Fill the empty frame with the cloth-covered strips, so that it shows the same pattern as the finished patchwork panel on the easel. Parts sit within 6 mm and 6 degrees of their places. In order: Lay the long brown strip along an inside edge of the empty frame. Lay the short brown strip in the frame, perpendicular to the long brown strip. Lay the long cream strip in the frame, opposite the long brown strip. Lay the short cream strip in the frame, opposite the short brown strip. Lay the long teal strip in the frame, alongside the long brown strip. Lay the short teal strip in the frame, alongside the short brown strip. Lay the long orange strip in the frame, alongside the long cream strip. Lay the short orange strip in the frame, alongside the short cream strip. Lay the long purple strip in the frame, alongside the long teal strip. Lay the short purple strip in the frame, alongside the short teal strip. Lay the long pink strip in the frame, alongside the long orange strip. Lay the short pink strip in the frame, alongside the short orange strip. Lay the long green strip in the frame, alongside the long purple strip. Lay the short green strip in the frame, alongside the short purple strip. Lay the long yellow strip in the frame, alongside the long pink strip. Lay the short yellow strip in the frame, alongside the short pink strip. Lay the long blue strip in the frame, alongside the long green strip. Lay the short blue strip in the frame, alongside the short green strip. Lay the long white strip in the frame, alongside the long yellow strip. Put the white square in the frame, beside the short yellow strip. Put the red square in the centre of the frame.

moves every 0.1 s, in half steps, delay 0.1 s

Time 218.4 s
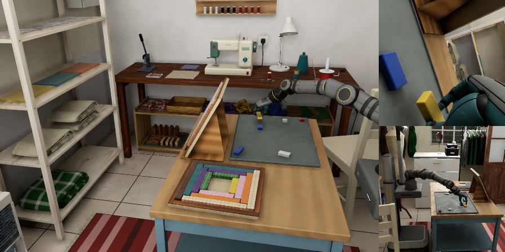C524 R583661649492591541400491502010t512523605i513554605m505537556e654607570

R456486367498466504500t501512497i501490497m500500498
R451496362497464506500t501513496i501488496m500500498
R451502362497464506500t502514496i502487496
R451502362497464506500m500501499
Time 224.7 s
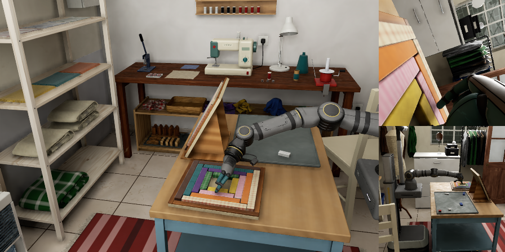C524 R521667495453586482475468409019t512517605i513560606m505537556e619621536

hold
Rt501502500
hold
R489502502
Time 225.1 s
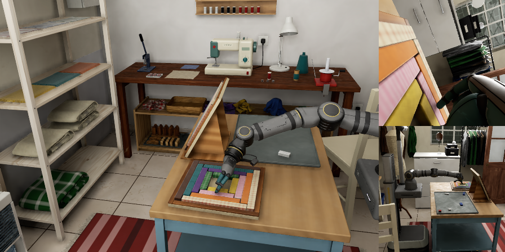C524 R521667495453586482475468409018t512517604i513560606m505537556e619621537

hold
hold
R488502508497498500500t501503500
R491500514
R492498515
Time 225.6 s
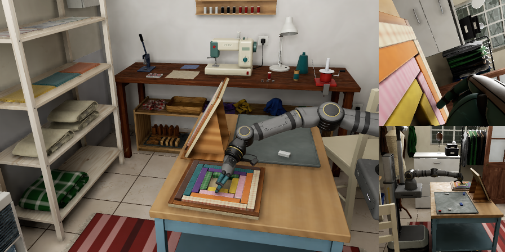C524 R521667496453586482476467409017t513518605i513560606m505537556e619621537

R491492514
R493480510t500499500m500500503
R497466508500504497500m500500504
R518458516500516494500m500500505
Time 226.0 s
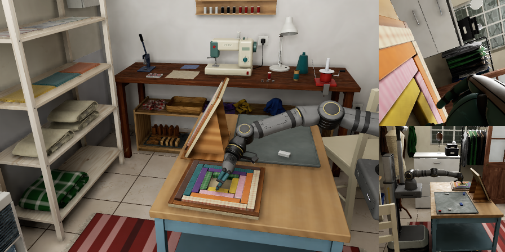C524 R522665497453586481476467409016t513520605i513560606m505537557e619620538

R544460527502530490500m500500504e572370566
R566472539502540487500e594356569
R580484545503544486500i499500500
R585496547502544485500m500500501
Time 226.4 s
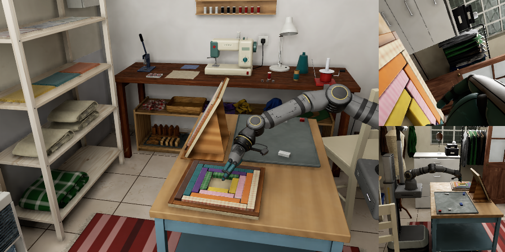C524 R529658501454588489460469414017t513519605i513560606m505537562e626607545

R586500546501544483500
R583502546499544484500
R583504546499546484500
R582504547498546486500
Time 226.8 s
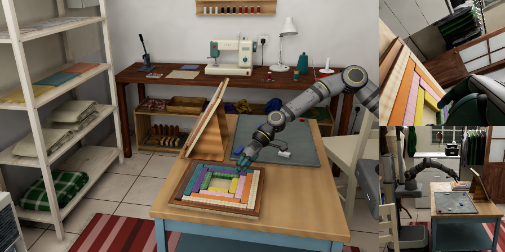C524 R544657509460592501437473427017t513519605i513560606m505536562e639591549

R579504550496546484500
R574504554495544486500
R570504561495544486500
R561504569493544487500
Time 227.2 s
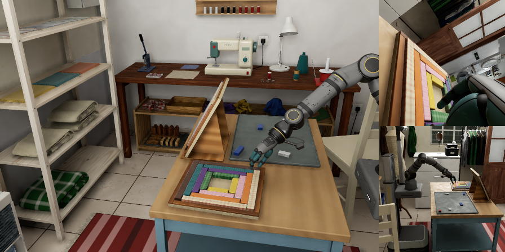C524 R558658518468594508419477446017t513519605i513560606m505536562e651580547

R551502576493546487500
R535502585491546487500
R518502590491546487500
R495500595491546487500
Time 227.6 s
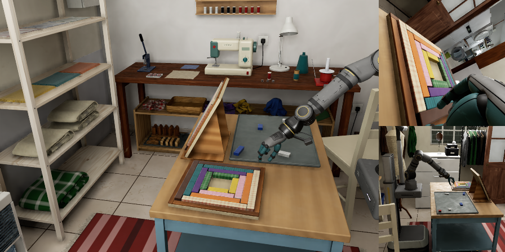C524 R568658530477597511407482469017t513519605i513560606m505536562e659573542

R477498595490546490500
R460496595490546490500
R448496591489546491500
R441496590489546491500
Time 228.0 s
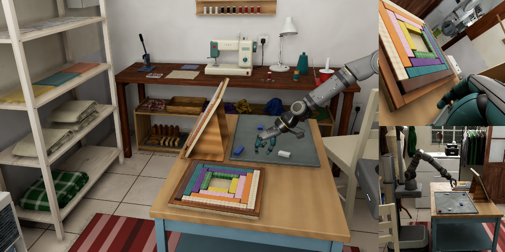C524 R566659547488599510401488498017t513519605i513560606m505536562e654571533

R437498588490546493500
R436502587490546493500
R435506585490546495500
R437514583490546495500
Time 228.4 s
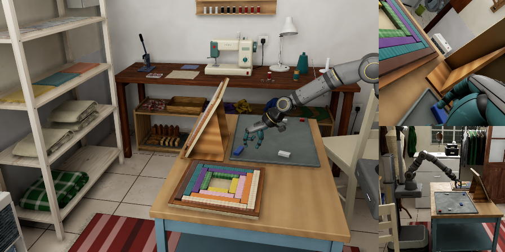C524 R558659559494600506402493520017t513519605i513560606m505536562e645574529

R440520577489544497500
R452528560492536497500
R466530543493526498500
R479524525
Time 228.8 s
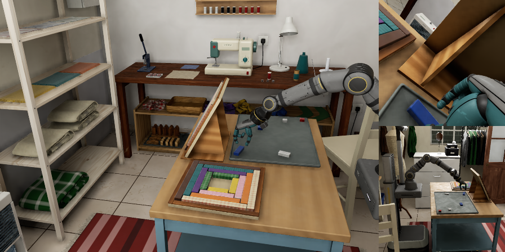C524 R550661570497600501409497542017t513519605i513560606m505536562e634583527

hold
hold
hold
hold
hold
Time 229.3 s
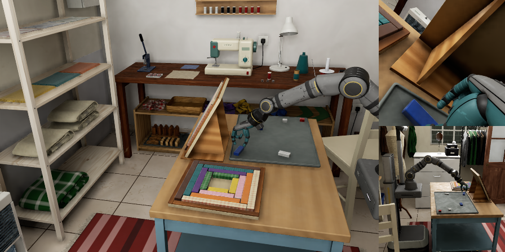C524 R549663572497600500411497546017t513519605i513560606m505536562e631587527

hold
R493504504
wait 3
R494514503501502499500
R493526504
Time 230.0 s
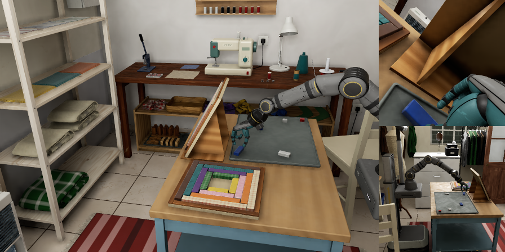C524 R549664572497600501411497546017t513519605i513560606m505536562e631587527

R493532504
R493532504
R494528503500502500500
R494524503
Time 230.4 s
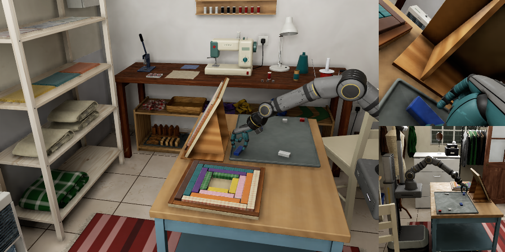C524 R548668573497600501412497547017t513519605i513560606m505536562e629589527

R494516503
hold
hold
Rt500503500i500496500
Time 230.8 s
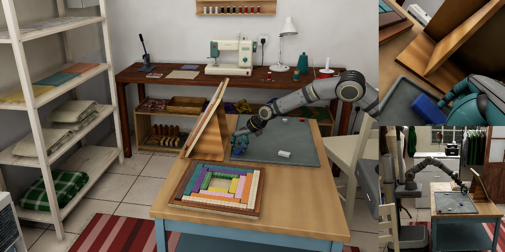C524 R548670573497600501412497547017t513519605i513560606m505536562e628590527

Rt500505500i500494500
Ri500494500
Ri500497500
Rt500504499i501494498
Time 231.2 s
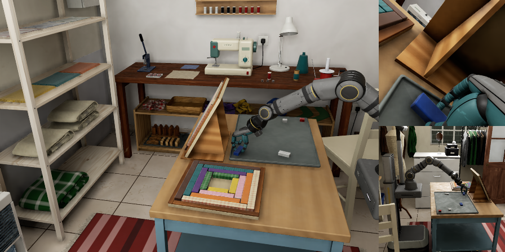C524 R548670573497600501412497547011t513522605i513556606m505536562e628590527

Rt501509498i502489497m500500498
Rt501514496i502486495m500500497
R494490503
R496476501t501514496m500500497
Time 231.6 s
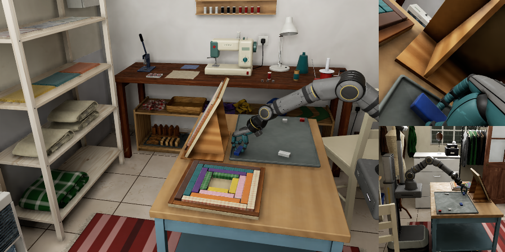C524 R548670573497600501412497547010t513523604i513554605m505537560e628590527

R499456490501498501500t501514496m500500497
R507444475503496503500
R516444441504494507500m500500497
R527456409504492510500
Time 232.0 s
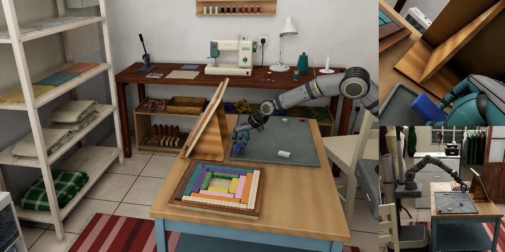C524 R549663570496600502411495546009t513523604i513554605m505537557e631586525

R533472385505490512500
R532488372505490512500m500500498
R515498366507488513500
R494502367507490513500
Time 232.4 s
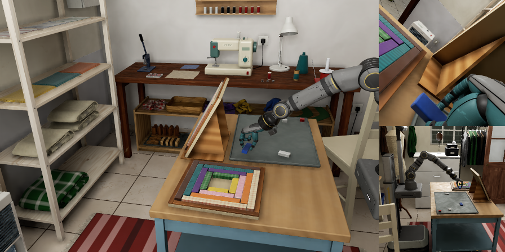C524 R554658552489599505410488541009t513523604i513554605m506537555e639577516

R462502374507488513500m500501498
R437502382504490513500
R413502395505488514500
R397504404505488514500
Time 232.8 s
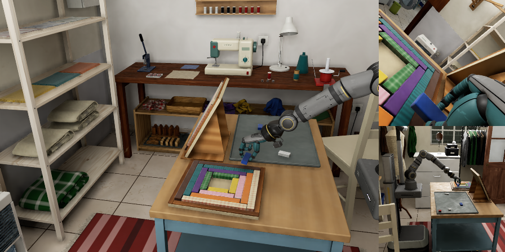C524 R549658531481598507409480535010t513523604i513554605m506538553e641576503

R389504412505488514500
R387508419505488514500
R395512428505490514500
R409518440504492513500
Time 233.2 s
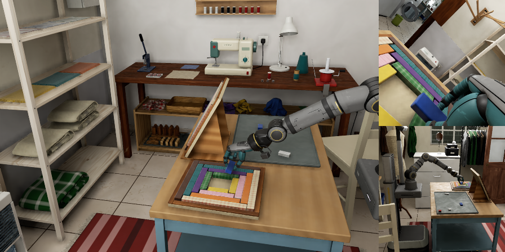C524 R530659516473596509408472528010t513523604i513554605m506538552e631589493

R429522456501492510500
R450524473501494507500
R469520488
hold
